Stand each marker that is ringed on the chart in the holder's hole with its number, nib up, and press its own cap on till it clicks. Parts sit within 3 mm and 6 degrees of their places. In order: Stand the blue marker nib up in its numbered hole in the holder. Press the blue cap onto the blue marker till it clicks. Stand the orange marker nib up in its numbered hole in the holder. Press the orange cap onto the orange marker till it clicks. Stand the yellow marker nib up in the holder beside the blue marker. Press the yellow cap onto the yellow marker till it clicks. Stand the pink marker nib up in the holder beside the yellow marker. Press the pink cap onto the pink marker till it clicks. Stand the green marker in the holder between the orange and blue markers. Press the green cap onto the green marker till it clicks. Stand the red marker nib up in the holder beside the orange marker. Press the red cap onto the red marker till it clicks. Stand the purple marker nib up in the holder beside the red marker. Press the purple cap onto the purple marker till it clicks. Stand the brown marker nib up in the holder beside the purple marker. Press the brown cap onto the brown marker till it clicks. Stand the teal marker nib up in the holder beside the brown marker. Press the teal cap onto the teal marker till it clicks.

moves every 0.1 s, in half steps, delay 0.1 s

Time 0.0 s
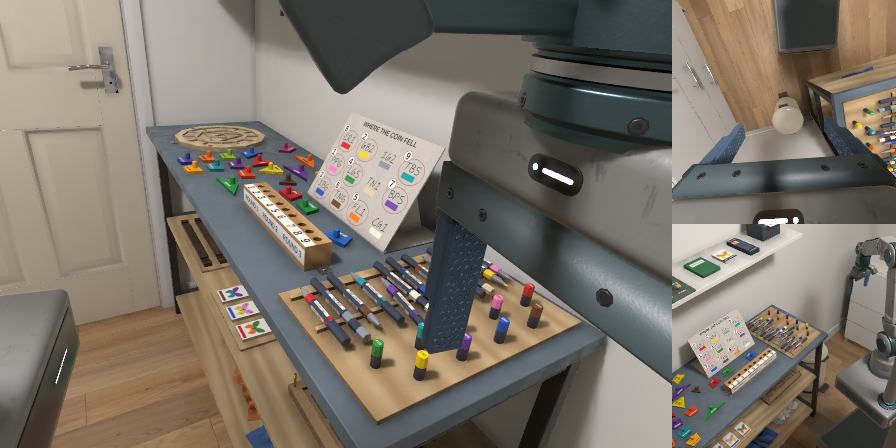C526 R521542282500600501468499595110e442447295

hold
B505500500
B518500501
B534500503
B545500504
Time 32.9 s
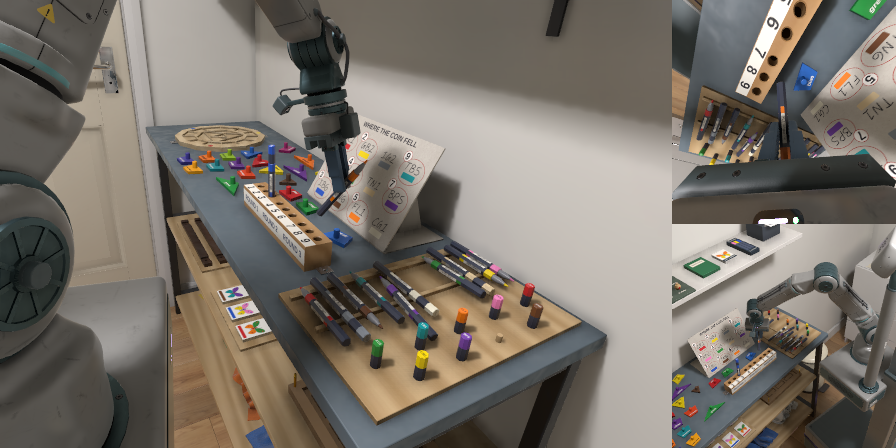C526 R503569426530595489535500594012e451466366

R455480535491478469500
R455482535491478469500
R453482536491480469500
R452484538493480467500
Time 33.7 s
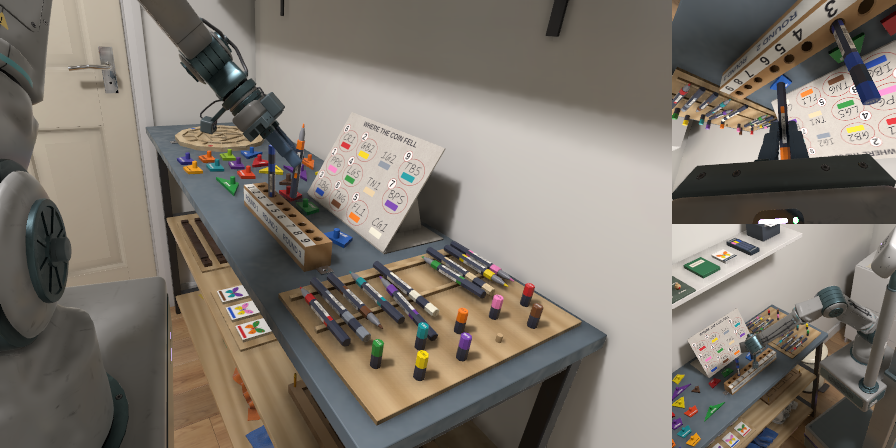C526 R483565441572569497505500600012e423474373

R479524518499490485500
R487520511
R493512505
hold
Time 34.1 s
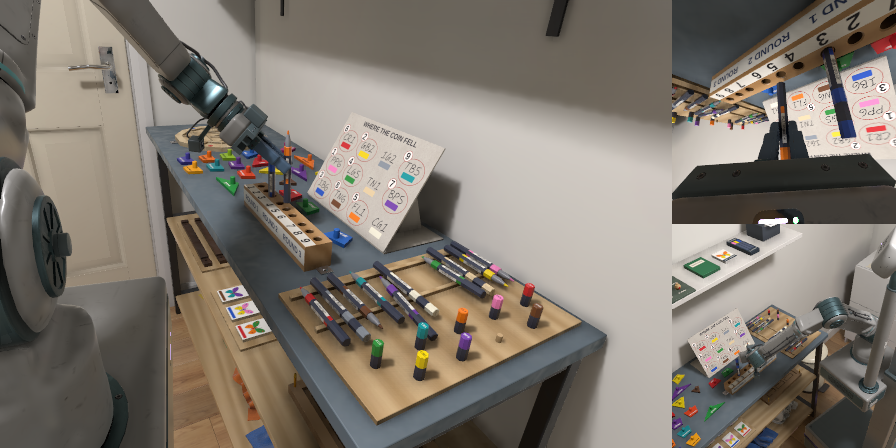C526 R480569444576564500500500600012e418479375

R498502501
hold
hold
hold
R500506500500498500500
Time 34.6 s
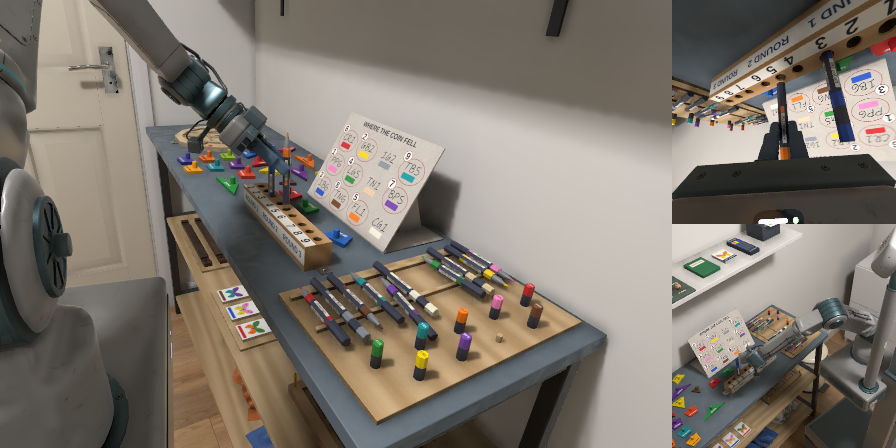C526 R480570444576565500500500600012e418479375

R500512500
R500512500
R500510500
R500512500
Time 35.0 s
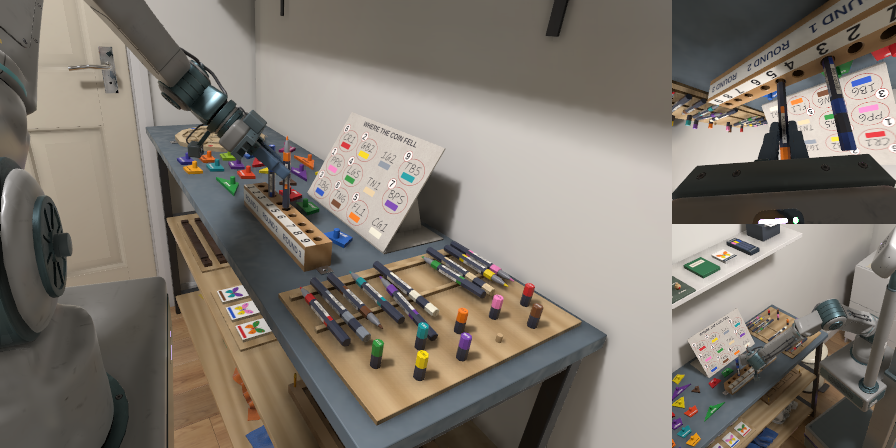C526 R480572444576565500499500600012e417480376

R500514500
R500522500
R500528500
R500532500
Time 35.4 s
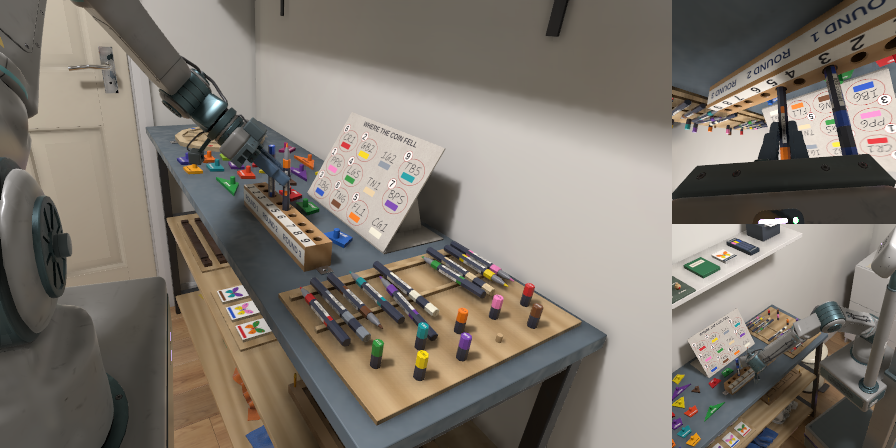C526 R480577444576565500500500600012e417483378

R500530500
R500524500
R500516500
R500510500
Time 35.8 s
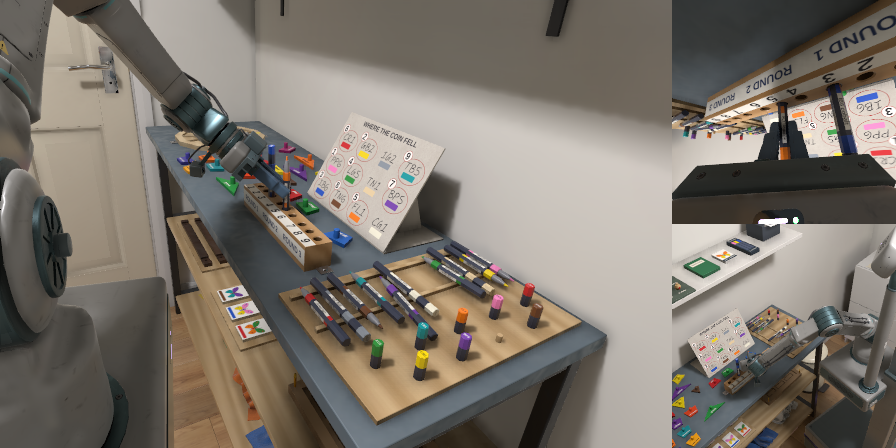C526 R480582444576565500500500600012e416486380

hold
hold
R500500500500500500510
R500500500500500500509
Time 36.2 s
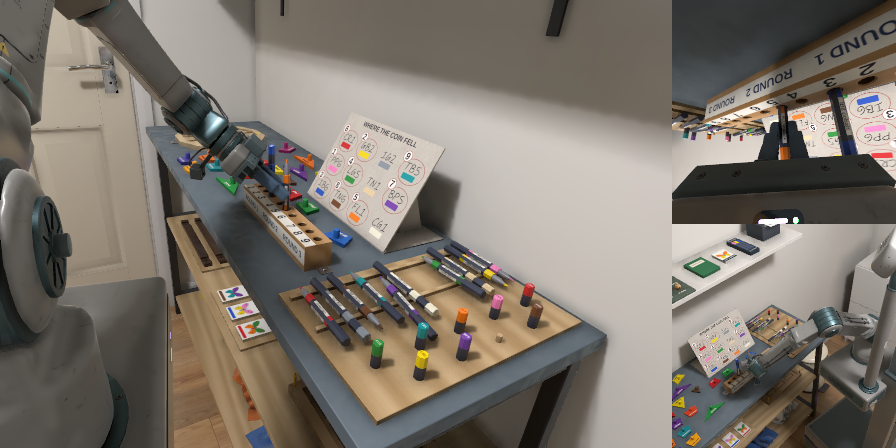C526 R480583444576565500500500600022e416486380

R497496499
R491486499
R480474498
R466458499
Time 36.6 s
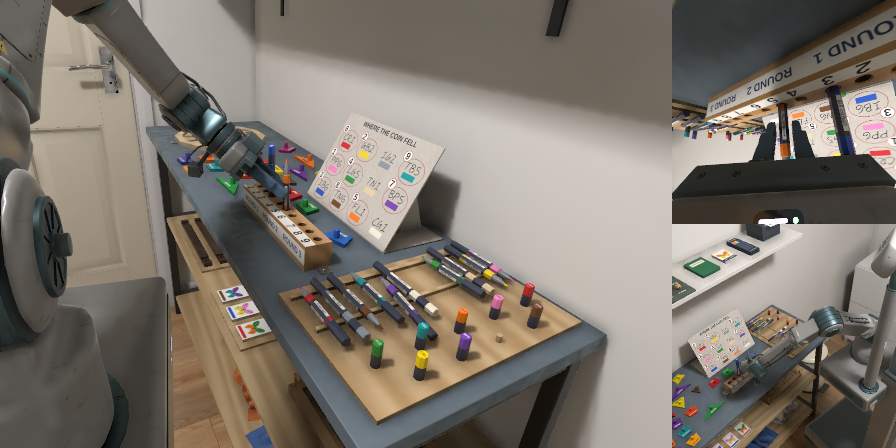C526 R478580444576565500499500600021e415485379

R460450499
R472464499
hold
hold
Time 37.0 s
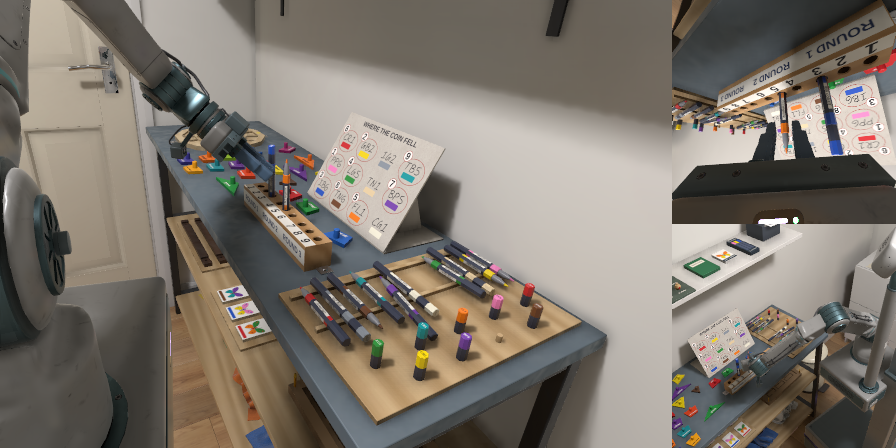C526 R472573444576565500499500600021e414481375

hold
R498502477501498502505
R501504453500496506500
R510504426500492513500
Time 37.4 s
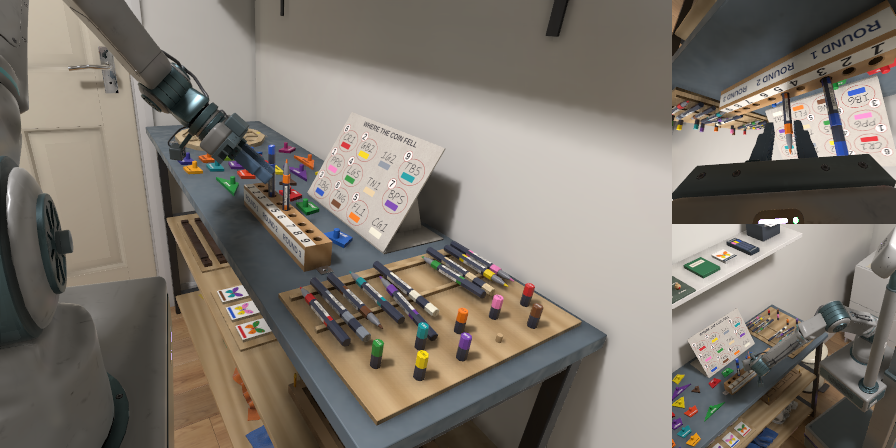C526 R472573439575566501498500600026e414477372

R521508410498488520500
R537510406498486524500
R552510412498488524500
R563510421498488524500
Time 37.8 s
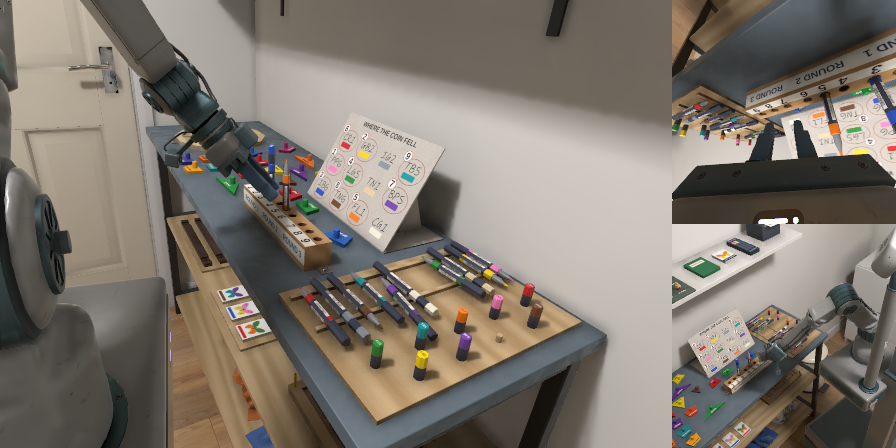C526 R480575420563577507489500599026e422464361

R570510429496486525500
R579508436496486525500
R584508443495486523500
R587508446495486523500e596480471
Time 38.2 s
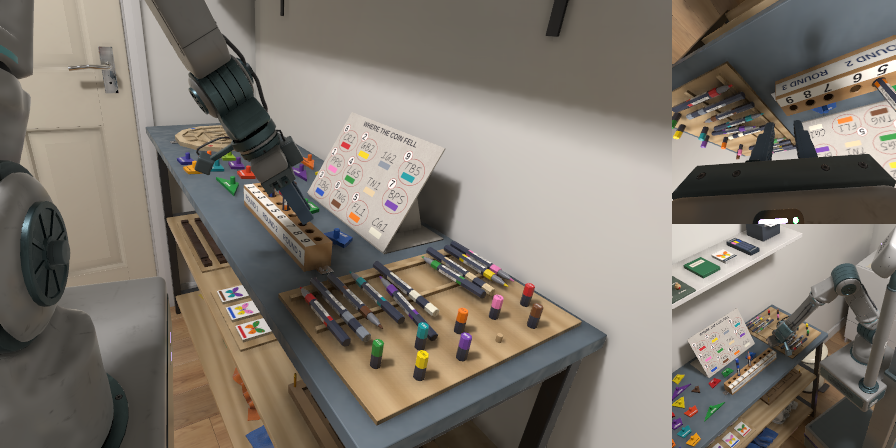C526 R496577406548587511478499598026e440456353

R588506450493488524500e596488471
R589506452493486522500e598494470
R589506452493486522500e597498468
R590506447491486522500e595504469
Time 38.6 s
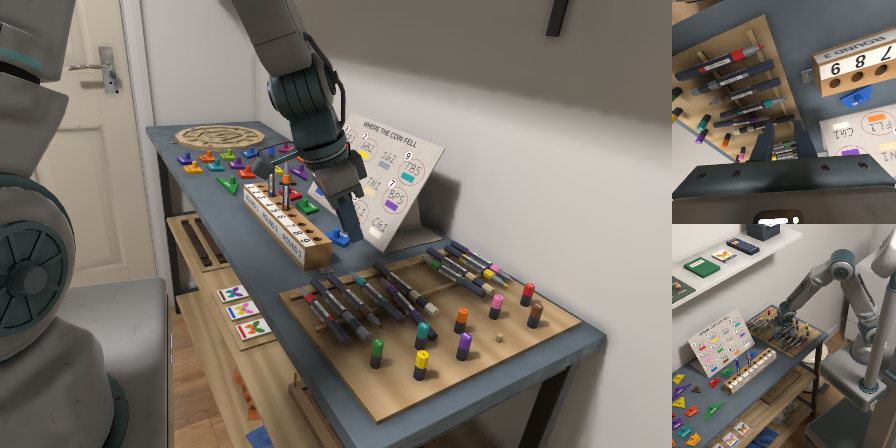C526 R515578396531594511469499595026e460455347

R589506445491486522500e594510467
R588508444491486522500e594516465
R587506440491486522500e587520465
R583508435491484522500e580524470
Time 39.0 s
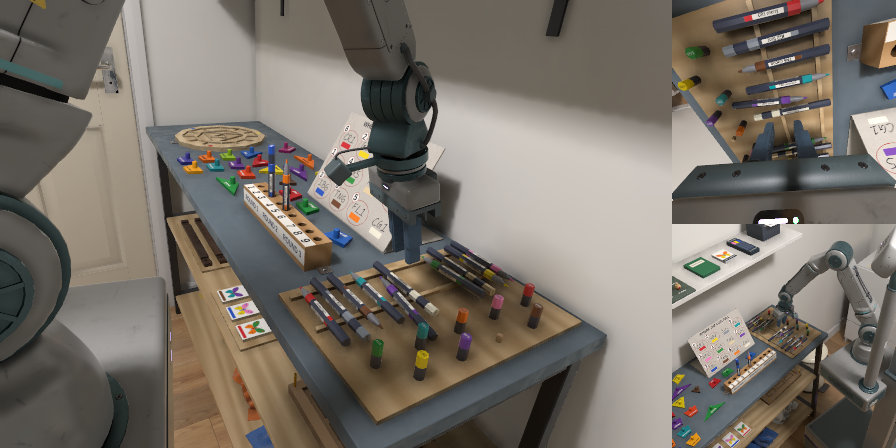C526 R534580384514599507459499591026e480458340

R576512433490486520500e574528474
R560524443491488516500
R541534460494490513500
R522532478496494508500
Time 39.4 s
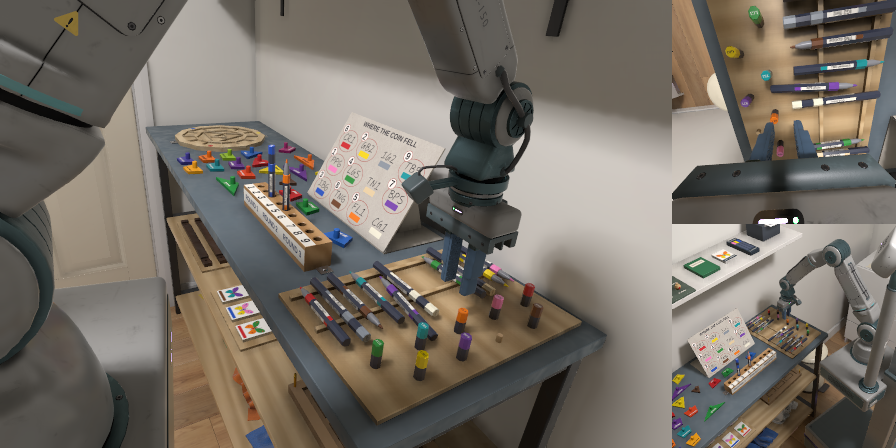C526 R547585372500600502451498587026e494464336

R509524490
R501514497498500501500
R500508500
hold
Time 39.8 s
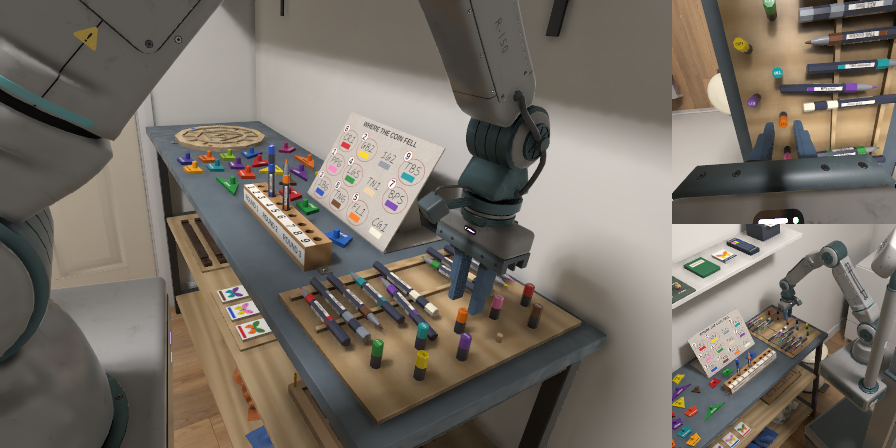C526 R548588371499600501450499587026e497467336

hold
hold
R500512500
R500526500
R500530500
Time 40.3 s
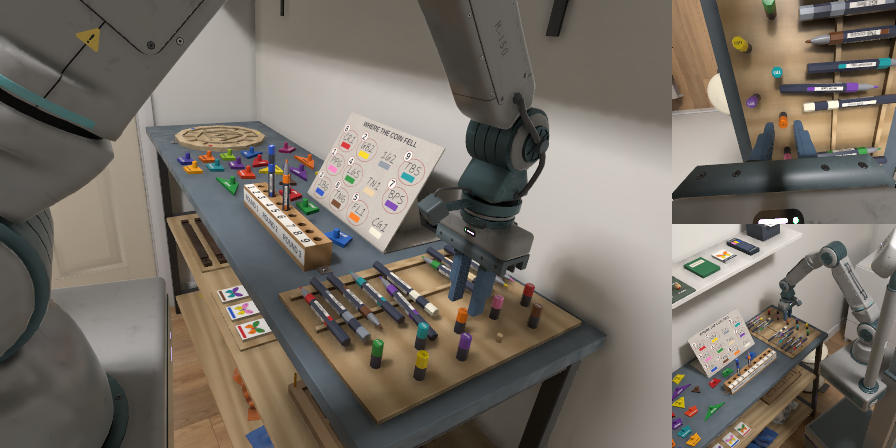C526 R548590371499600501450499587026e499468337

R500524500
R499518498
R500510500
R500504500
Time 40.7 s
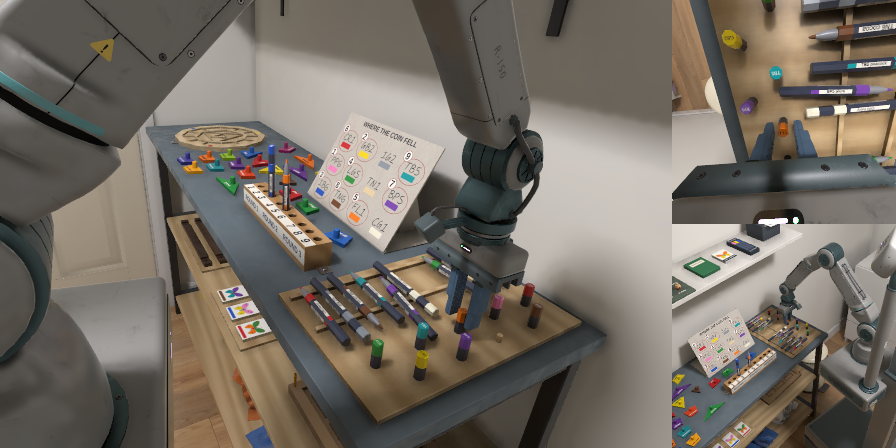C526 R548595371499600501450499587026e500470338

hold
R500500500500500500474
hold
hold
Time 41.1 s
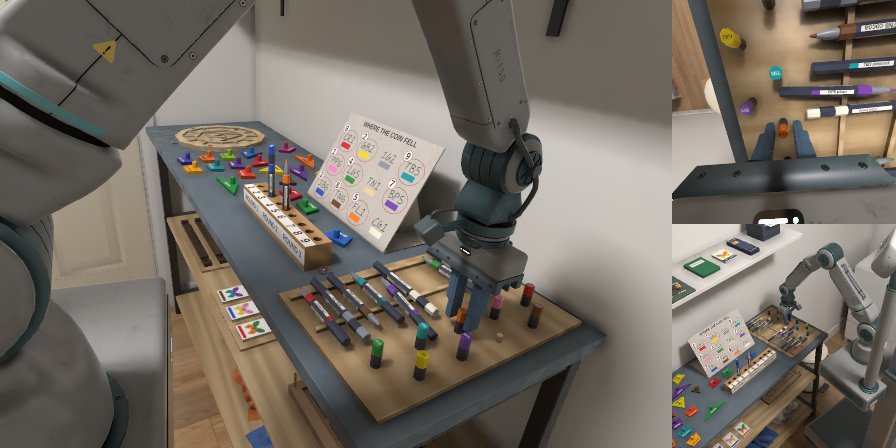C526 R548595371499600501450499587013e500470338

hold
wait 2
R499476498
R495452504
R473440526
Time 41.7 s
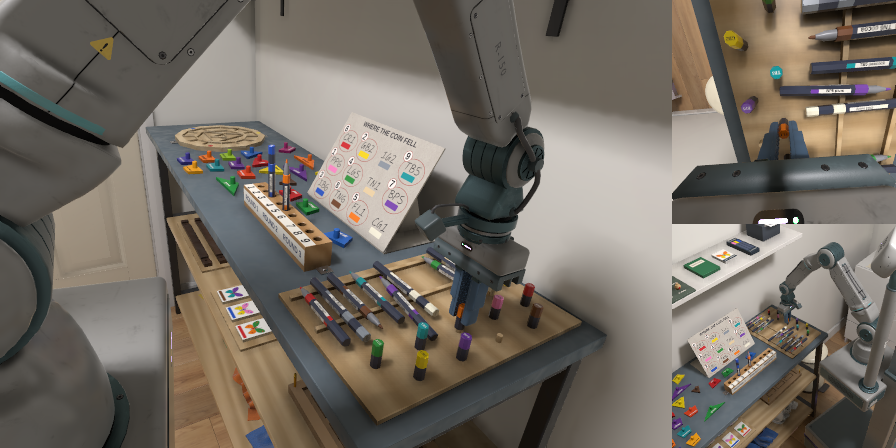C526 R548590372499600501450499587013e498468337

R449442554
R432450573
R427458576
R427460576
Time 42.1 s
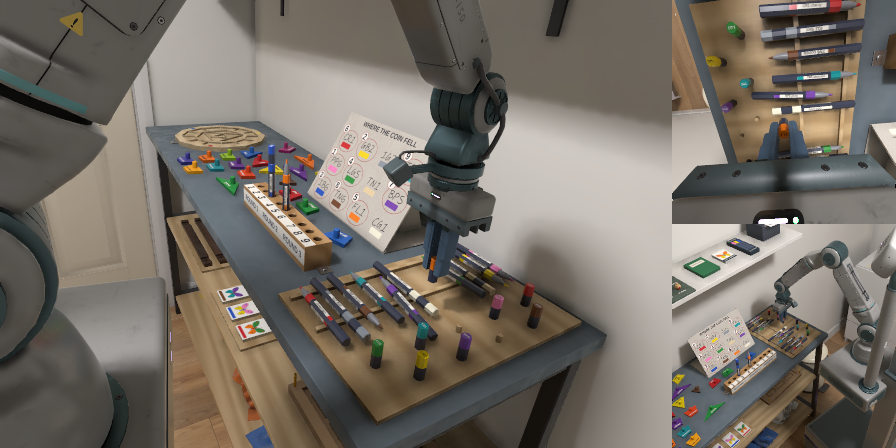C526 R535579385499600501450499587013e487462340

R429460576
R429460576
R430462578
R428462578
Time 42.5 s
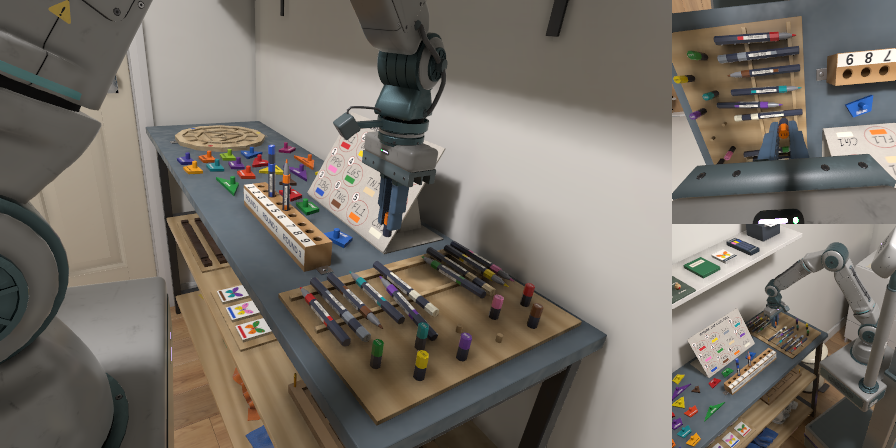C526 R519571402499600500450499587013e478459345

R427462576
R427460576
R427460576
R428462578
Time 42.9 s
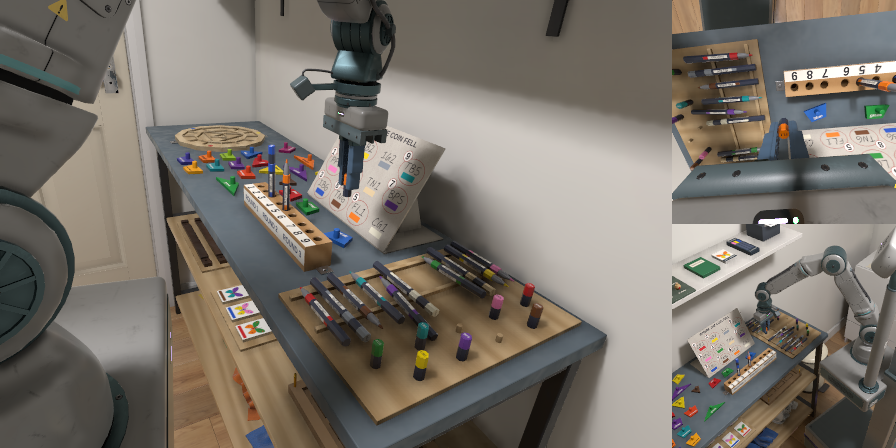C526 R503562419499600500450499587013e470459350

R428462578
R427464576
R428468574
R437486567
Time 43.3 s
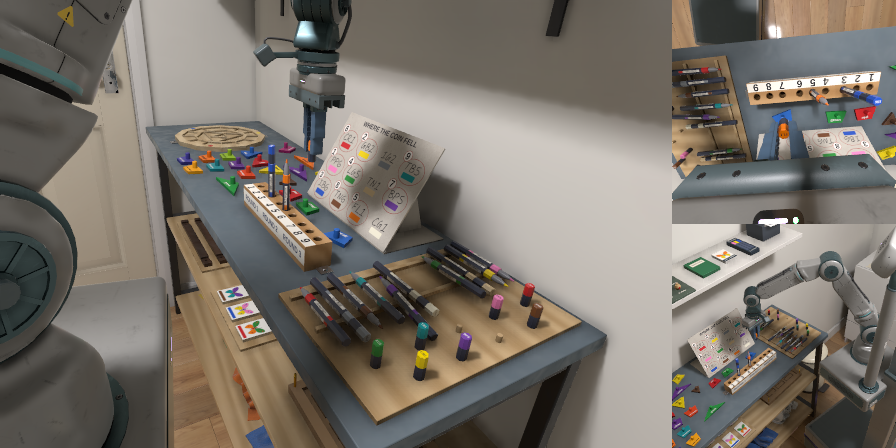C526 R488554435499600500450499586013e465462357

R450504556
R466514537
R481514519
R492508507
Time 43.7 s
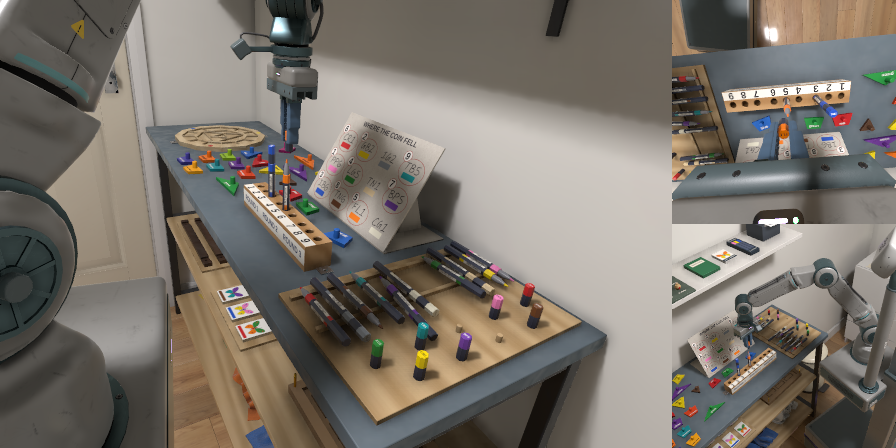C526 R479556444499600500450499586013e463466363

R497502503
hold
hold
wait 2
R500510500
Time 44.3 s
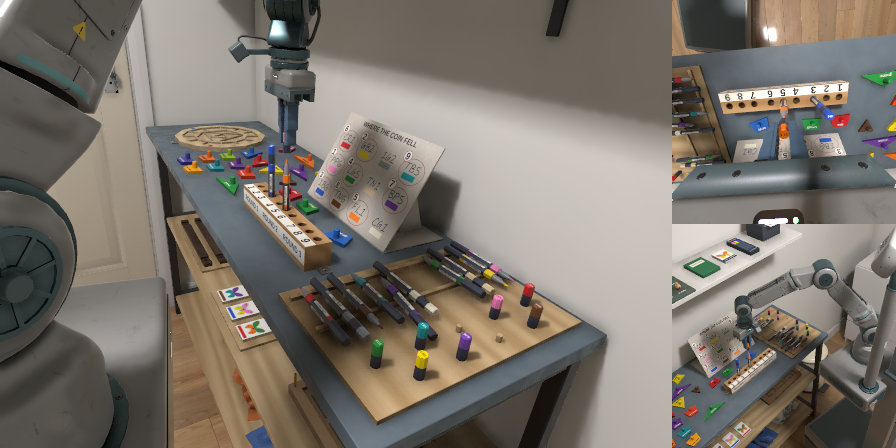C526 R479556444499600500450499586013e463466364

R500520500
R500524500
R500526500
R500528500
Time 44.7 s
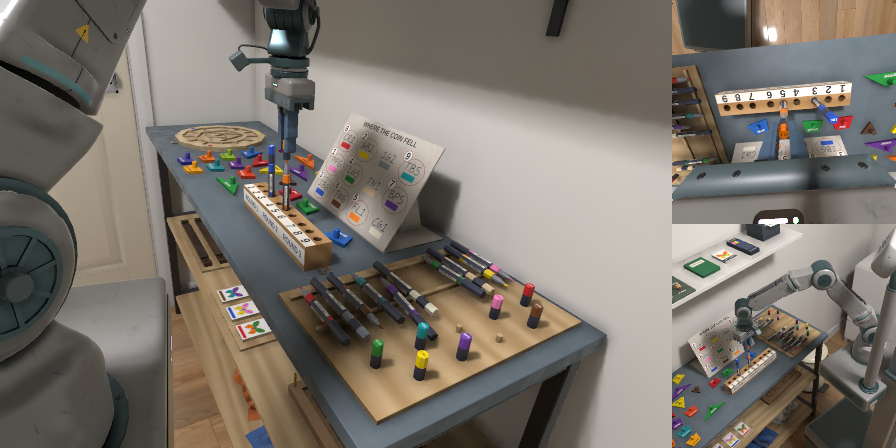C526 R479561444498600500450499586013e463467365

R500528500
R500526500
R500522500
R500518500
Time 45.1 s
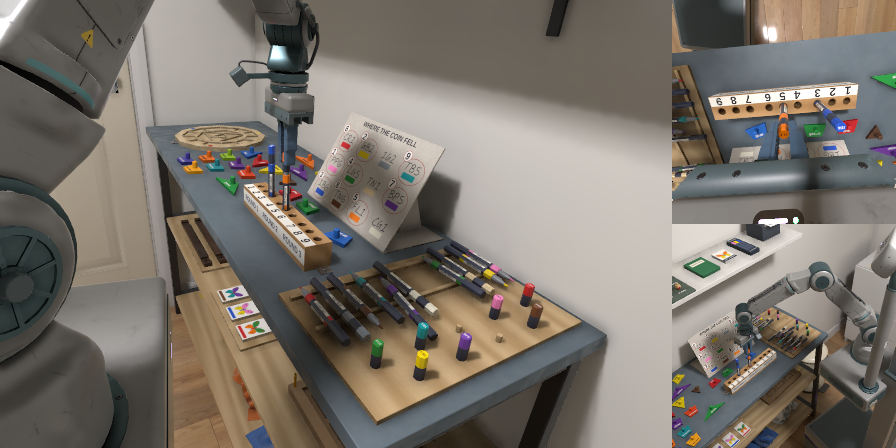C526 R479567445499600500450499587013e464469367

R500514500
R499512498501500502500
R500510500
R500498500
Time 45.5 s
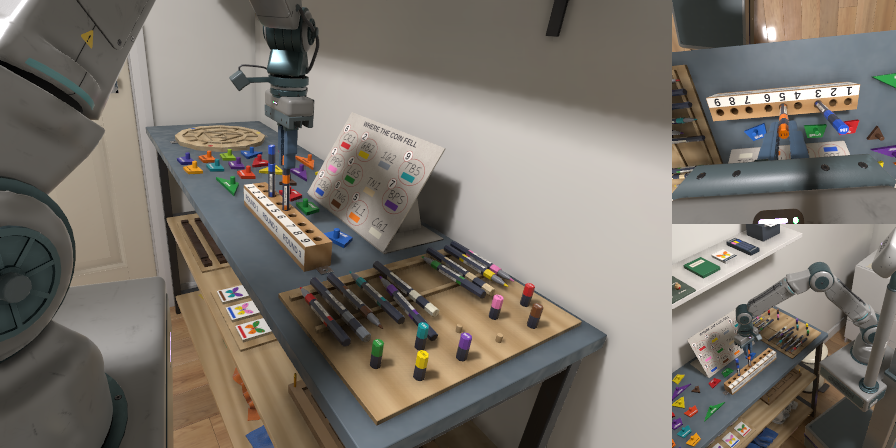C526 R479567445498600501450499587013e464469367

R500484500
R498482501
hold
hold
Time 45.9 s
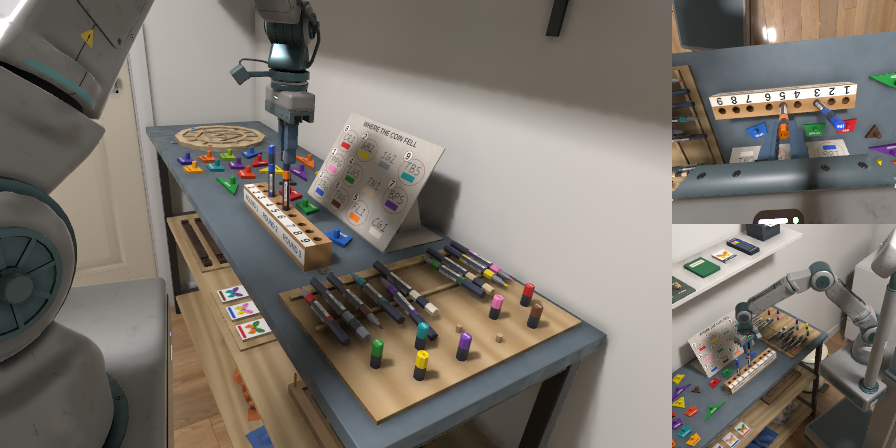C526 R479565445498600500450499587013e464468366

hold
R497508499
R498514501
R500512500
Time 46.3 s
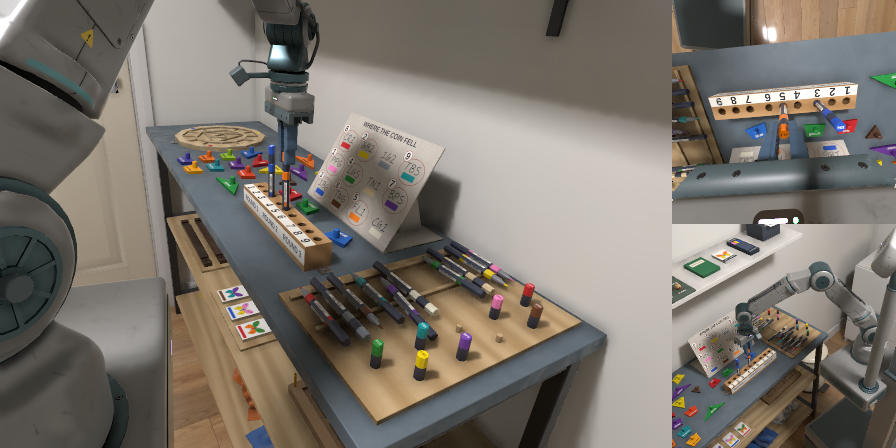C526 R479567445498600500450499587013e464469367

R500506500501500502510
R500500500501500502508
R500498500
R500488500
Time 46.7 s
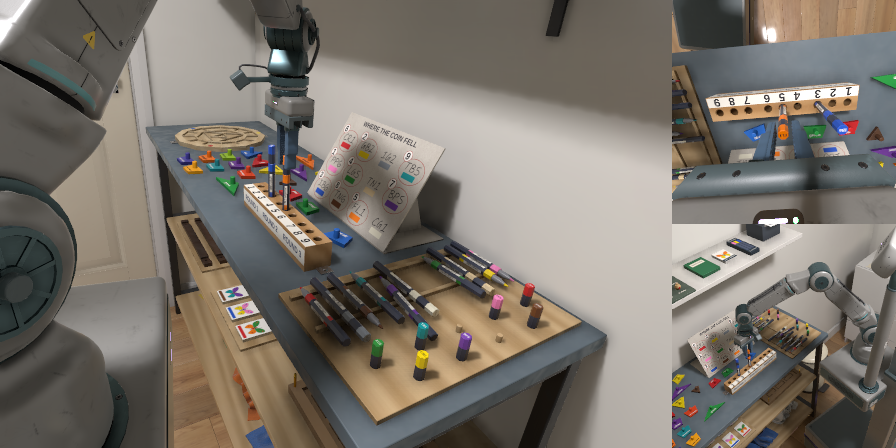C526 R479567445498600500450499587021e464469367

R501476497
R501460497
R501454497
R500468500
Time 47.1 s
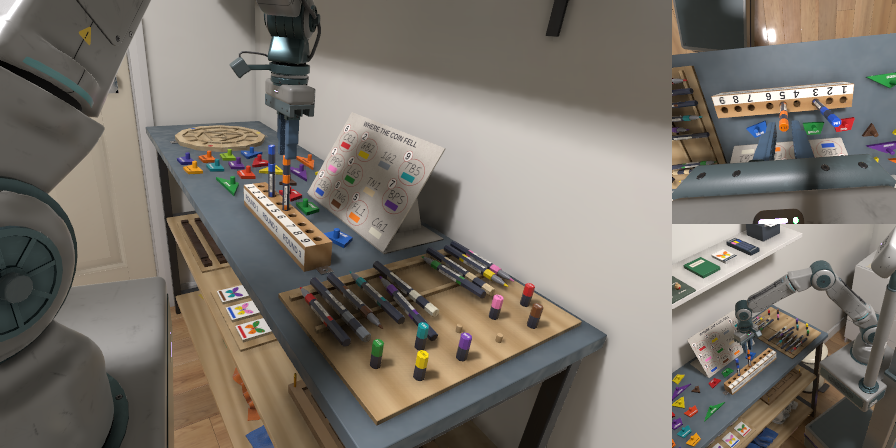C526 R479560444498600500450498586021e463467364

R500488500
hold
hold
R518500491498504501497
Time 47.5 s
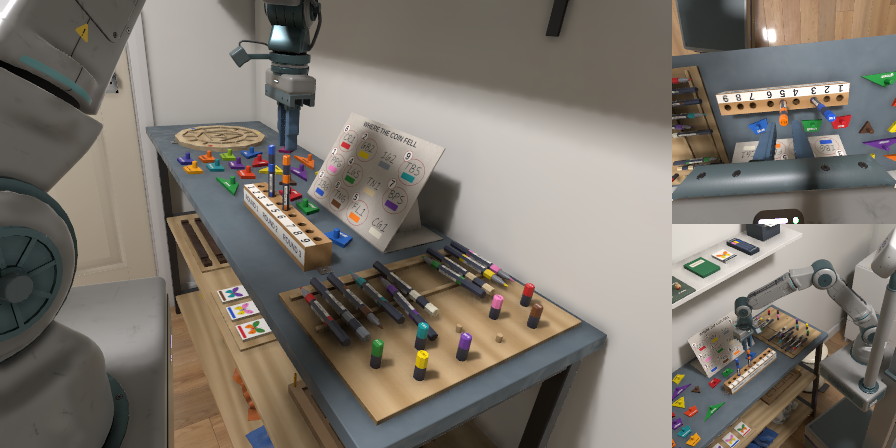C526 R479558444498600500450498586021e463466364

R538502482497510503500
R555506474497518510500
R560508471498526511500
R560508471498530513500
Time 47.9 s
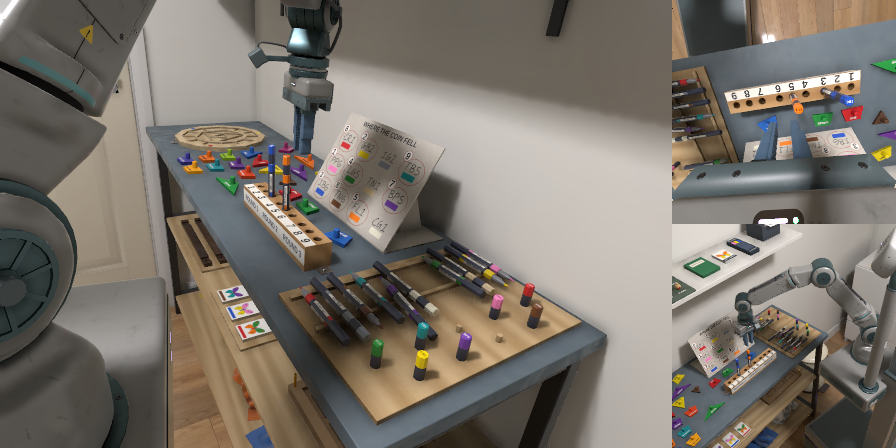C526 R489559440492600499461498592018e469467363

R556510472496530514500
R558512473498530513500
R558516473498530513500
R558516473501530515500
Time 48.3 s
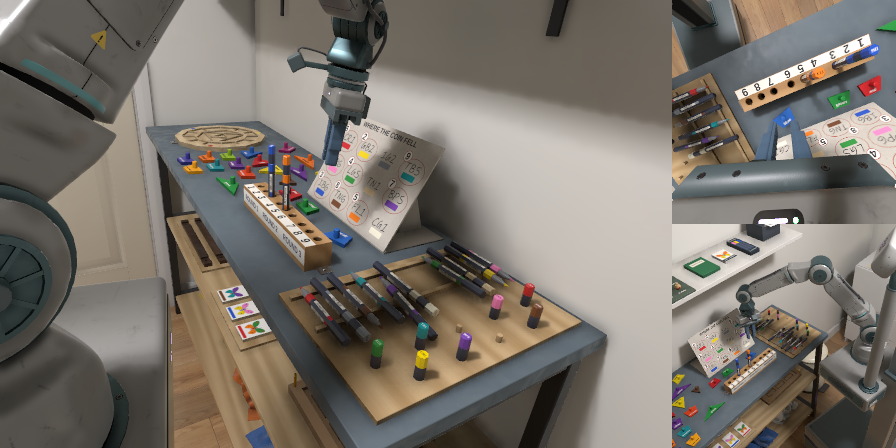C526 R502562434482598500484497599018e477469361

R555516476501530515500
R555518476503530514500
R555520476503530514500
R557520476503530514500
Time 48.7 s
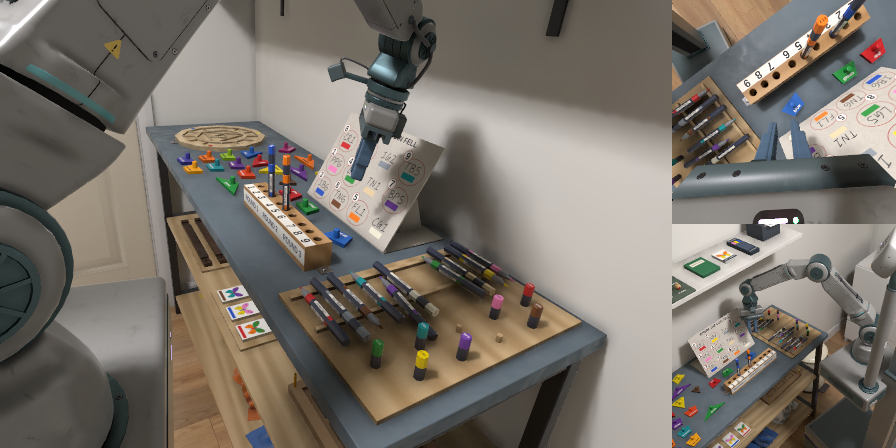C526 R514566429472596507507495600018e486472359

R558522478505530513500
R558522478507532513500
R558520478507532513500
R558520478507530513500
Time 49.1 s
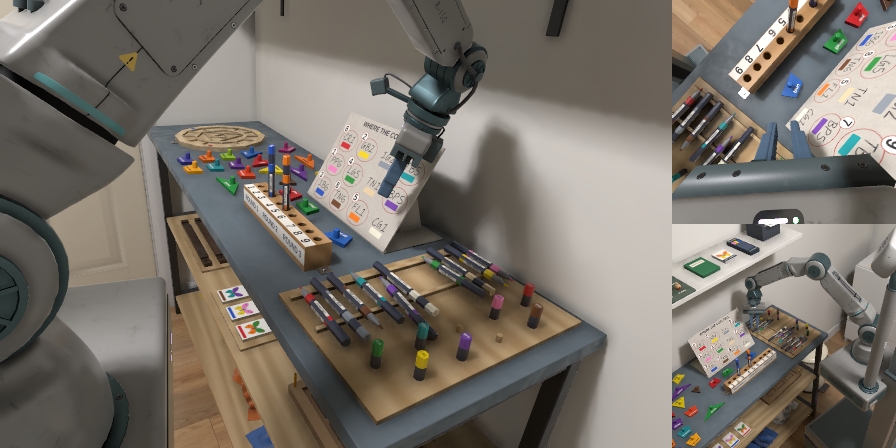C526 R527570424465592518531493595018e495476355

R558522478508530512500
R558522478508530512500
R558520478508530510500
R559520479510532509500
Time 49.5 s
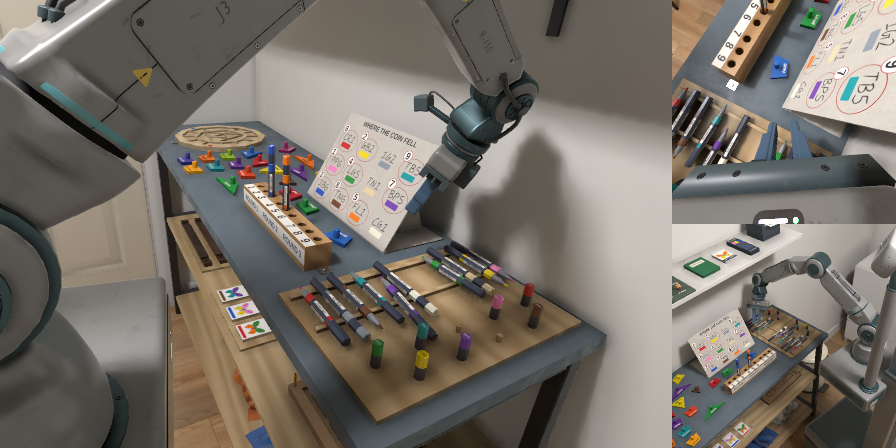C526 R539575419463588531552492585018e503480351

R559520479512532509500
R560518479512530509500
R560518479512530509500
R560520479513532506500
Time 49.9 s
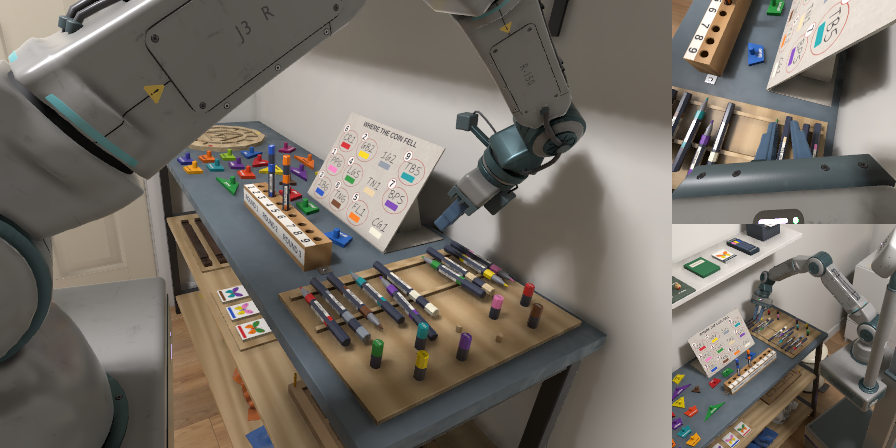C526 R553579415466582546571490570018e511485345

R559524479513532506500
R545530484510526505500
R533536491510520503500
R518534496507514502500
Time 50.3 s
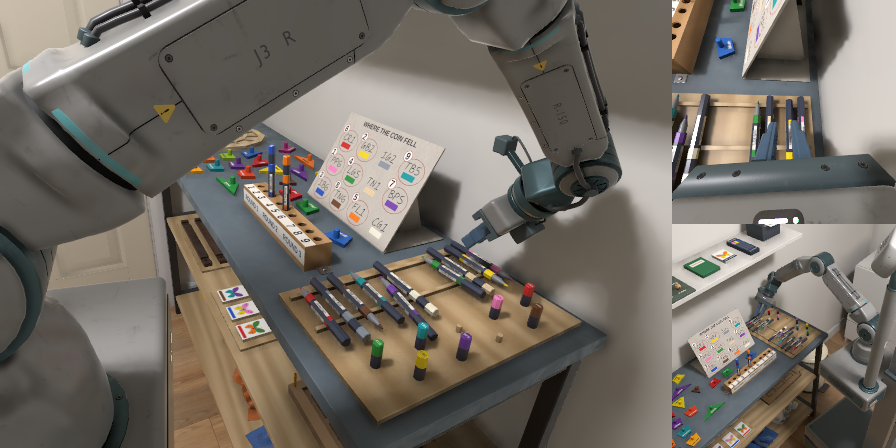C526 R563586412474576559584488553018e517489339

R508526499
R502514499
R500506500
hold
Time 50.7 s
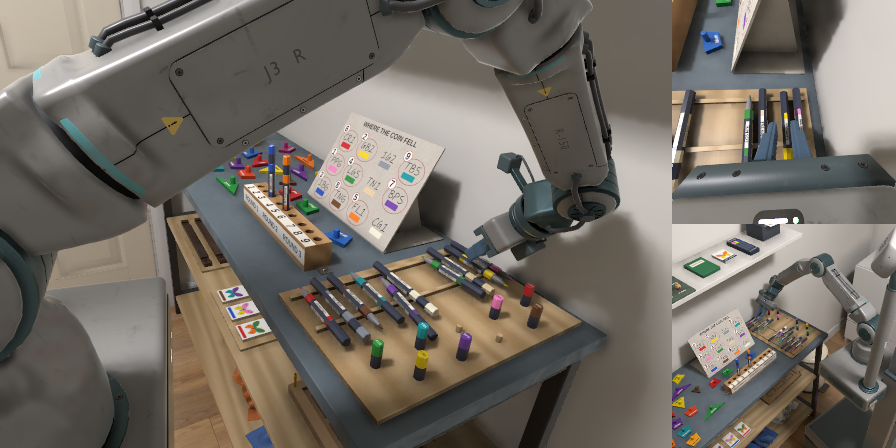C526 R564589411475576561585487551018e519492339

R500500500
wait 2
R500506500
R503514501
R503518501
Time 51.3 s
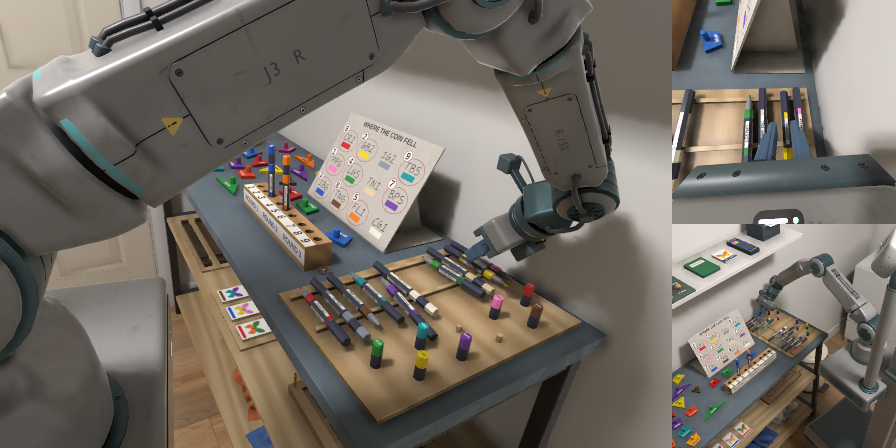C526 R564590412475576560585487551018e519493339

R503516501
R500510500
R497506499
R495504498
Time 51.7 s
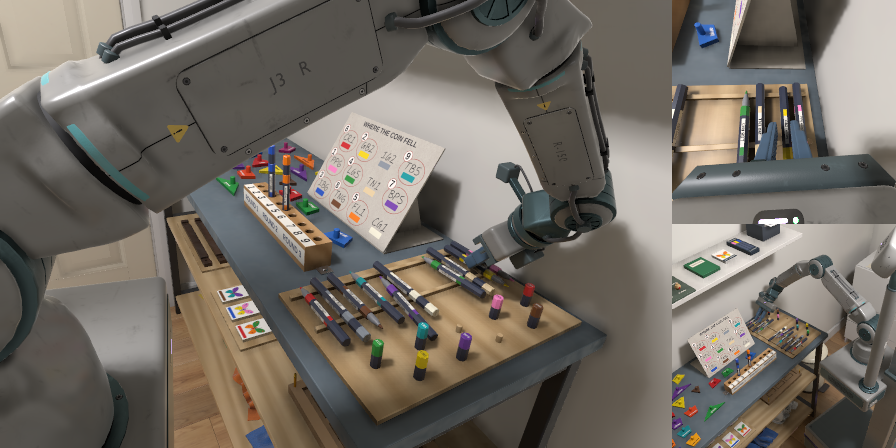C526 R564593412475576561585487551018e520494339

R492502496
R494500496
hold
R503500501
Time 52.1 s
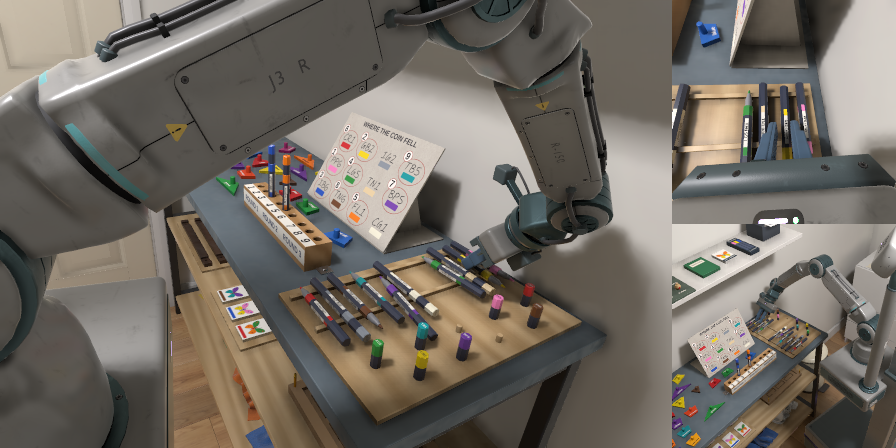C526 R563594411475576561585487551018e520493339

R506502504
R505506502
R503512501
R501512502
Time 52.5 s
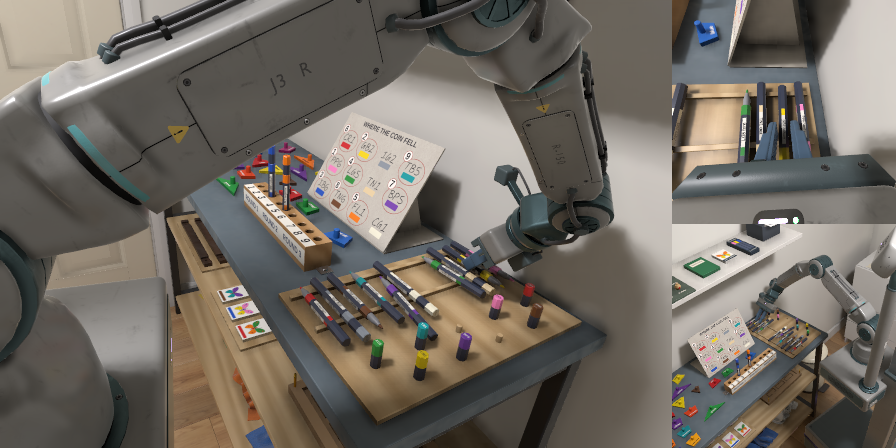C526 R564595412475576560585487551018e521495339

R501510502
hold
hold
R500500500500500500482
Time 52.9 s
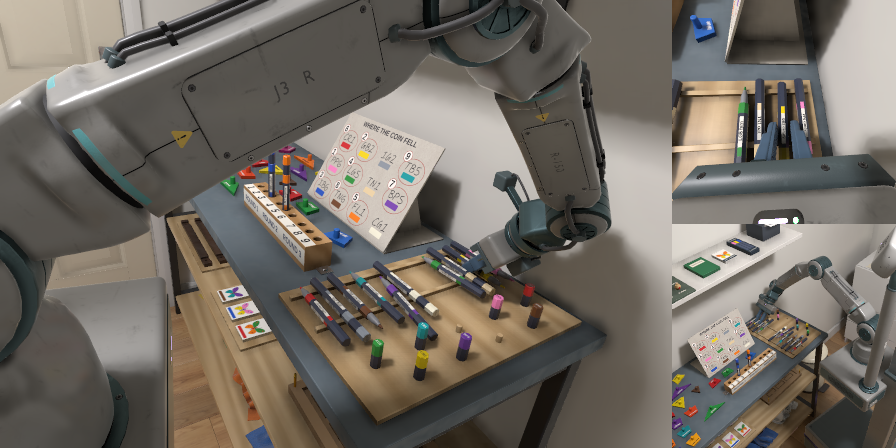C526 R564596412475576561585487551018e521496340

hold
hold
hold
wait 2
R499478498
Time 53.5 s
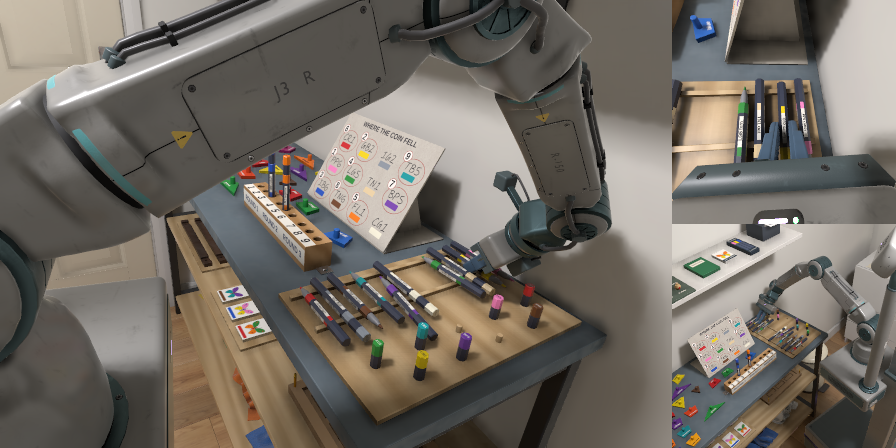C526 R564596412475576561585487551012e521496339

R495456498497500499500
R465446491489494493500
R431452486480486490500
R411460482474484486500
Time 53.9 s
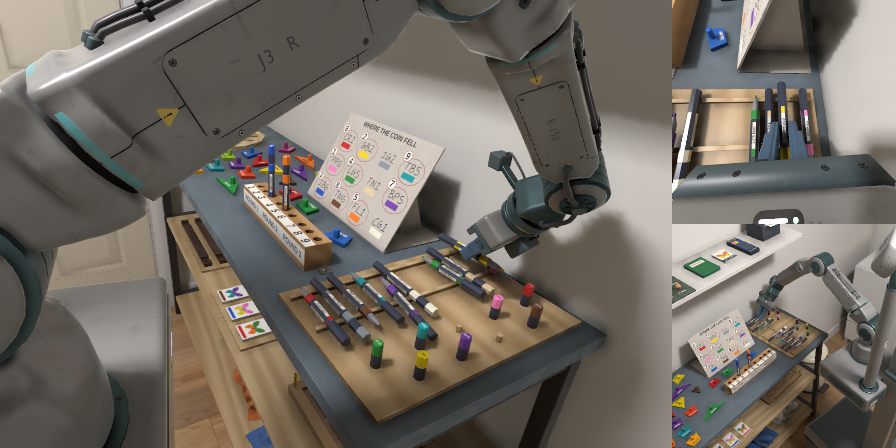C526 R557587410476581554582488556012e513484341

R406468480473482484500
R408472479473482484500
R408472479475484483500
R408474486474484481500
